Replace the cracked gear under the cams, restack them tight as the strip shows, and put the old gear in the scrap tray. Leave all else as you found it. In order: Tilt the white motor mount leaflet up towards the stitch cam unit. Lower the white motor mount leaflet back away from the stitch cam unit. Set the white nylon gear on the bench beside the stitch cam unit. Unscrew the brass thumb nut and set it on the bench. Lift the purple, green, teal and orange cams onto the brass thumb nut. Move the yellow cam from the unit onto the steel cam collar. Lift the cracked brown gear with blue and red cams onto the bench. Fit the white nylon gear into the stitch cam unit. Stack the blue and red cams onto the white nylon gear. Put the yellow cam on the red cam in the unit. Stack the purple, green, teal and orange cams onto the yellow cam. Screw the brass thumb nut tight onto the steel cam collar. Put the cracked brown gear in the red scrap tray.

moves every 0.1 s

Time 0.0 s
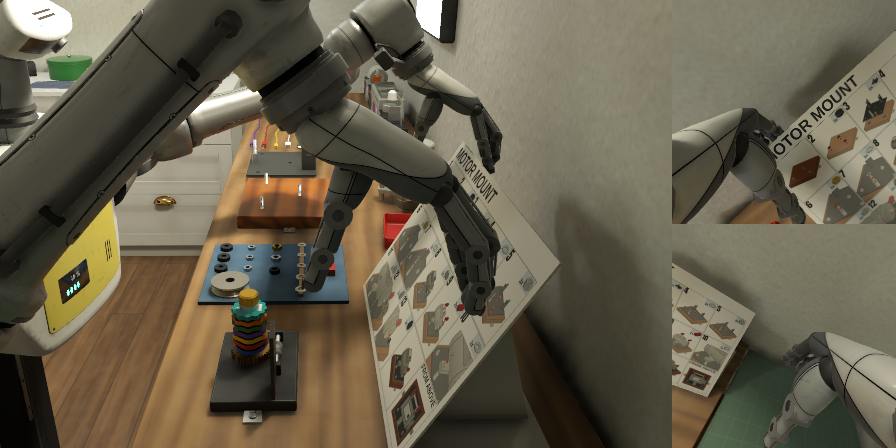C524 R513556357500600500599500487104t509490633i525612635m507613635r489613631e434555315 L546571478500600500401500513103t509510633i525388635m506387635r489387631e492557558

R499499501 L499499501
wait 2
B499500500
hold
B498500500
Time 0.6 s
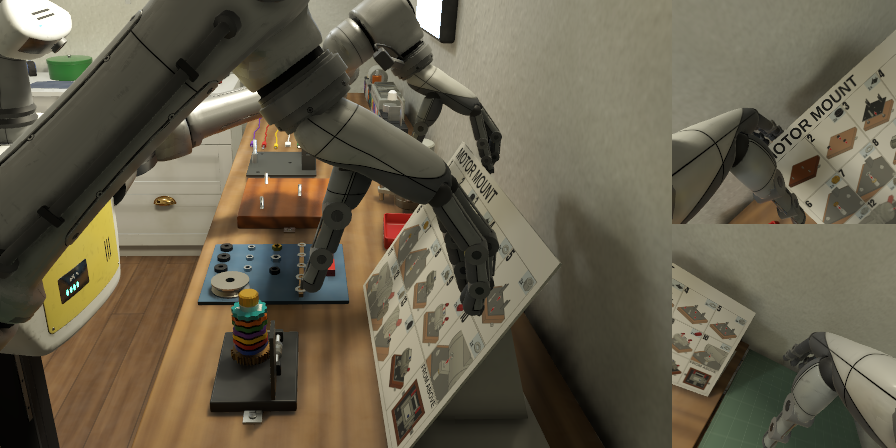C524 R513556357500600500599500487104t509490633i525612635m507613635r489613631e433555315 L546571478500600500401500513103t509510633i525388635m506387635r489387631e492557558

B498499500
B497499500
B497500500
B497500500
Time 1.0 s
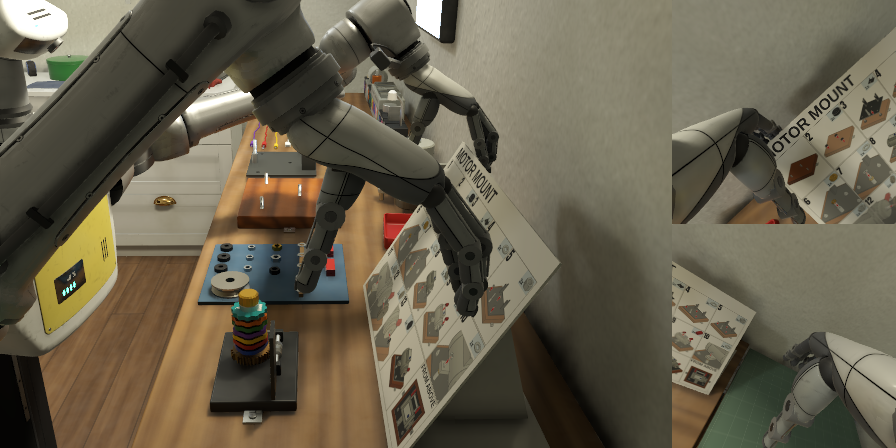C524 R512557357500600500599500487104t509490633i525612635m507613635r489613631e432555315 L544571477500600500401500513103t509510633i525388635m506387635r489387631e491557558

B496499500
B496499500
B496499500
B496499500
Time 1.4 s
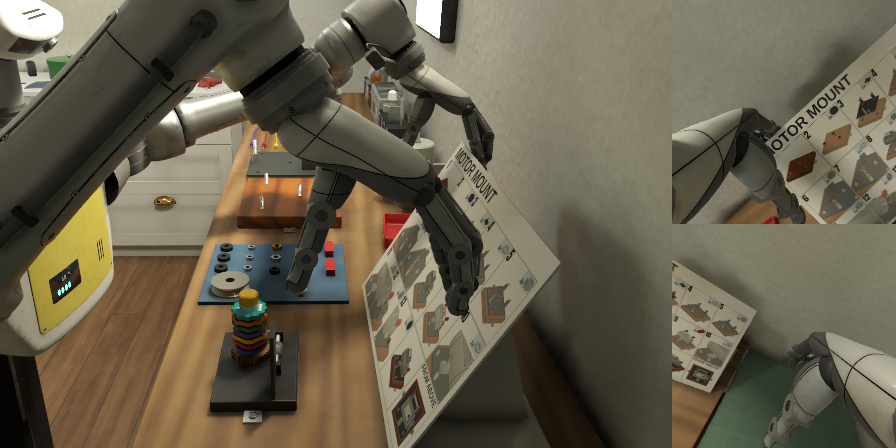C524 R510556357500600500599500487104t509490633i525612635m507613635r489613631e431555315 L543571477500600500401500513103t509510633i525387635m506387635r489387631e489557558

B495499500
B495500500
B495500500
B495499500
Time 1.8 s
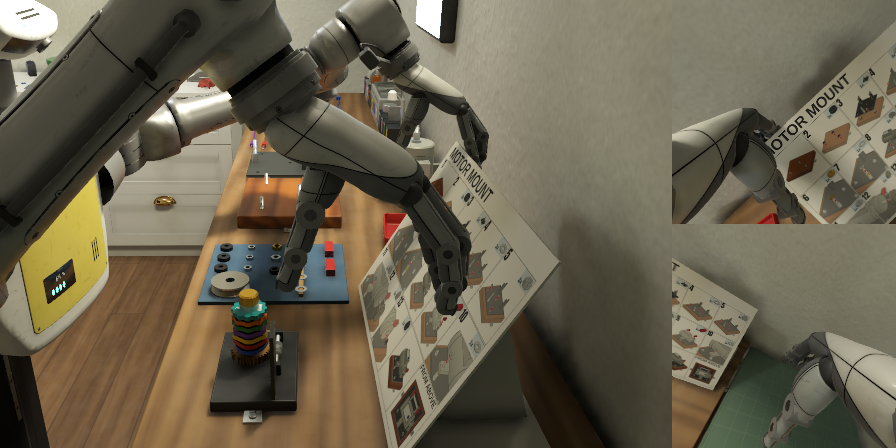C524 R508556357500600500599500487104t509490633i525612635m507613635r489613631e429555315 L541571478500600500401500513103t509510633i525387635m506387635r489387631e487557558

B494499500
Li500502501 B494499500
B495499500
B495499500
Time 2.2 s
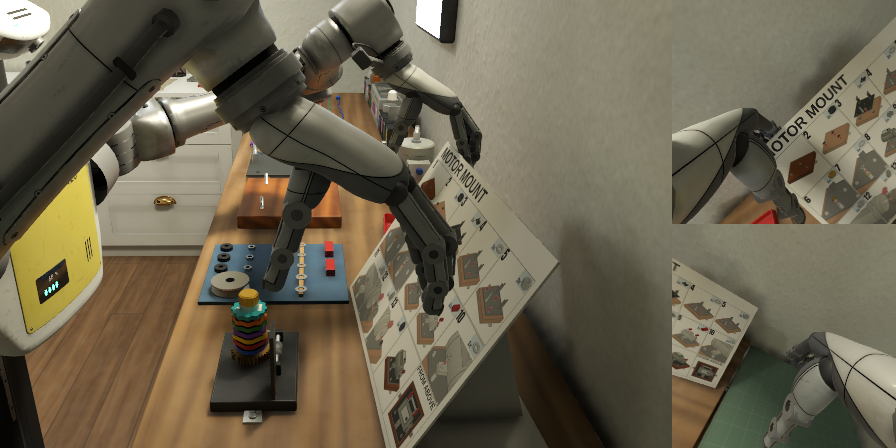C524 R505556357500600500599500487104t509490633i525612635m507613635r489613631e426555315 L538571477500600500401500513103t509510633i525389635m506387635r489387631e485557558

B495499500
B494499500
Li501499500 B495499500
B495499500
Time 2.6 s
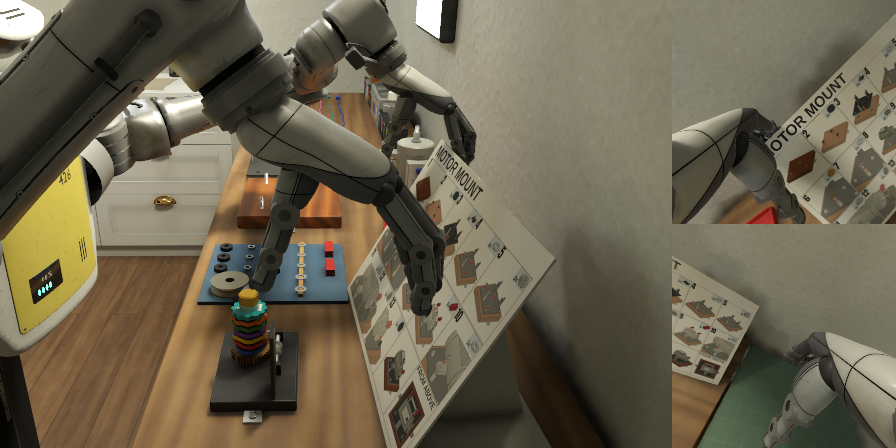C524 R503556357500600500599500487104t509490633i525612635m507613635r489613631e424555315 L536571477500600500401500513103t509510633i525388635m506387635r489387631e482557558

B495500500
B495500500
B496499500
B496499500
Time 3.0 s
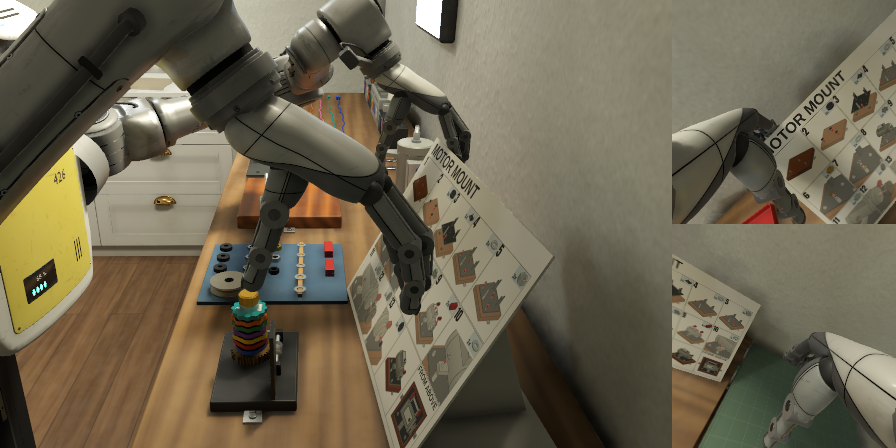C524 R501556357500600500599500487104t509490633i525612635m507613635r489613631e422555315 L534571477500600500401500513103t509510633i525386634m506387635r489387631e480557558

B496499500
B496500500
Li499502501 B497500500
B497500500
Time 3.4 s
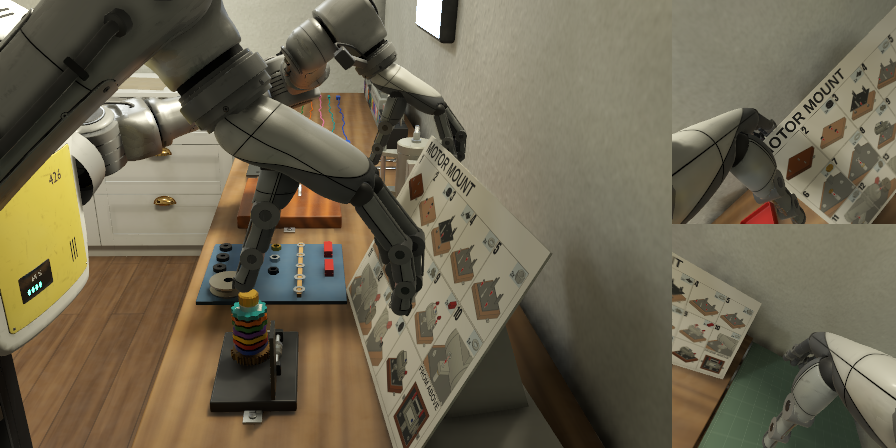C524 R500556357500600500599500487104t509490633i525612635m507613635r489613631e420556315 L532571477500600500401500513103t509510633i525387635m506387635r489387631e479557558

Li499503501 B497499500
hold
B498500500
hold
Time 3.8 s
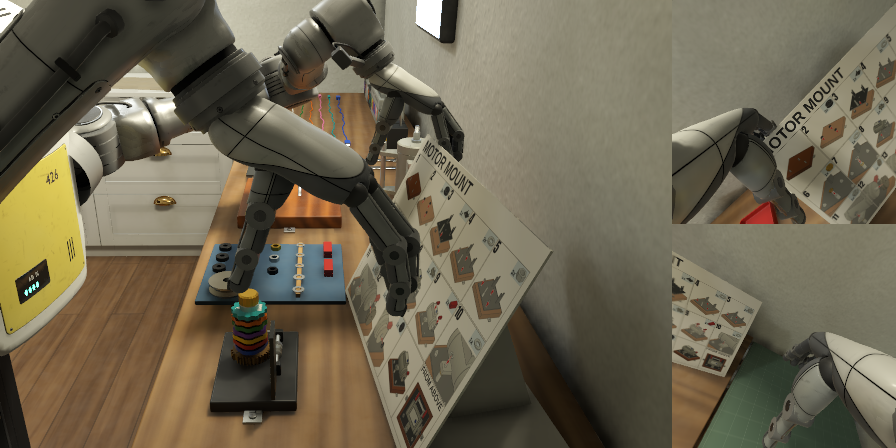C524 R499557357500600500599500487104t509490633i525612635m507613635r489613631e419555315 L531571477500600500401500513103t509510633i524388635m506387635r489387631e478557558

Li501501500
Li501501500
B499499500
Li500498499 B498499500
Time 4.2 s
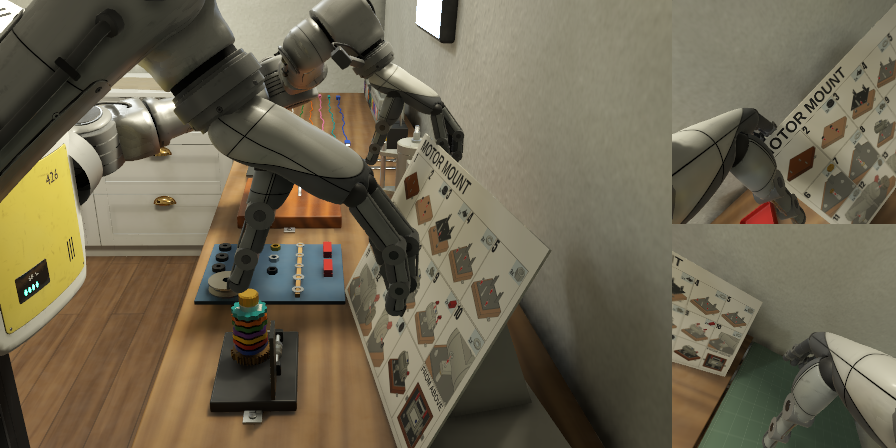C524 R499557357500600500599500487104t509490633i525612635m507613635r489613631e419555315 L531571477500600500401500513103t509510633i525392636m506387635r489387631e477557558

B497499500
Li500494498 B495500500
B493499500
Li500493498 B492499500
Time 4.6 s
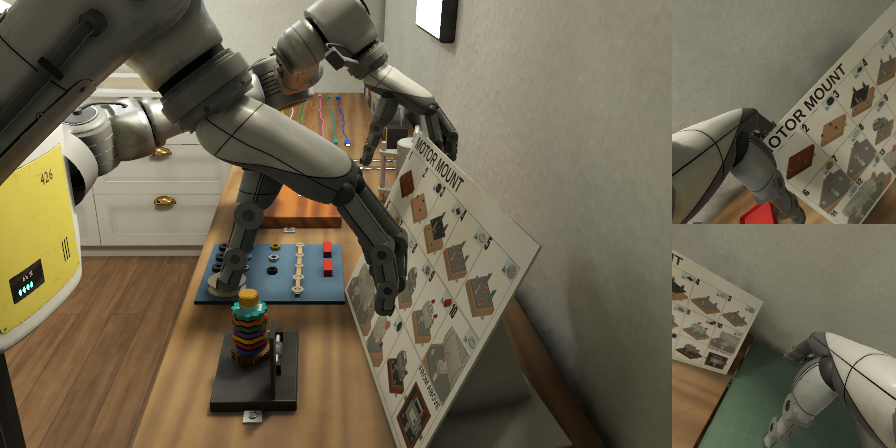C524 R496556357500600500599500487104t509490633i525612635m507613635r489613631e417555315 L529571477500600500401500513103t509510633i525389635m506387635r489387631e475557558

B492499500
Li501496498 B491499500
B490498500
B490498500
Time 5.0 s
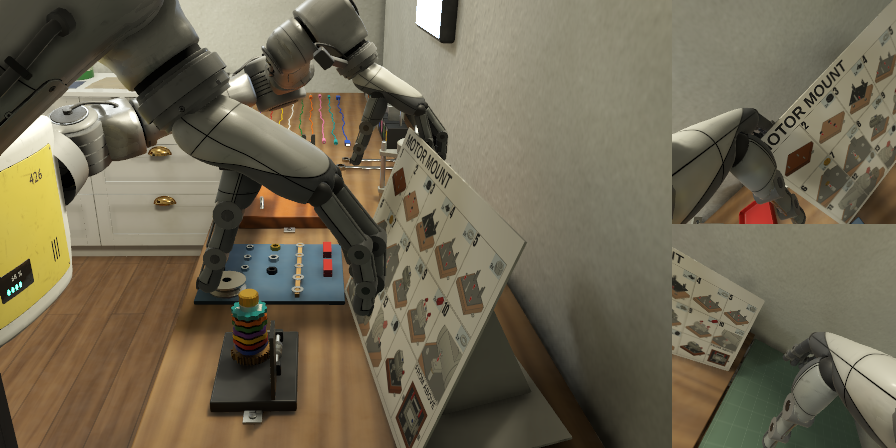C524 R493557357500600500599500487104t509490633i525612635m507613635r489613631e413555315 L525571477500600500401500513103t509510633i525387635m506387635r489387631e471557558

B490498500
B490498500
B490499500
Li500496498 B491499500
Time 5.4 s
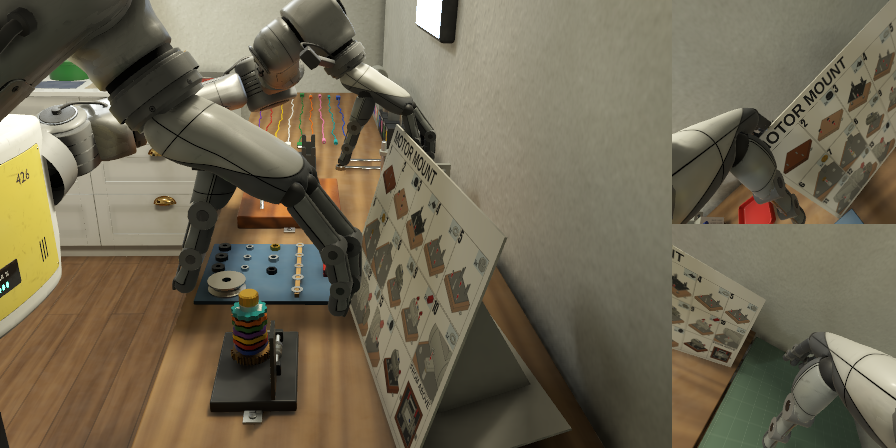C524 R488557356500600500599500487104t509490633i525612635m507613635r489613631e409555314 L521571477500600500401500513103t509510633i525389635m506387635r489387631e467557558

B493499500
B494499500
Li500495498 B495499500
hold
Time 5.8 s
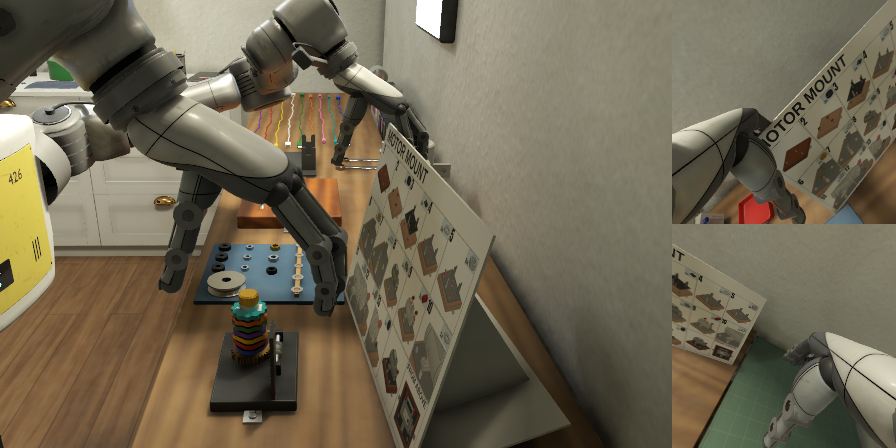C524 R485557356500600500599500487104t509490633i525612635m507613635r489613631e406556314 L518571477500600500401500513103t509510633i525388635m506387635r489387631e464557557

hold
B499500500
B498500500
B496500500
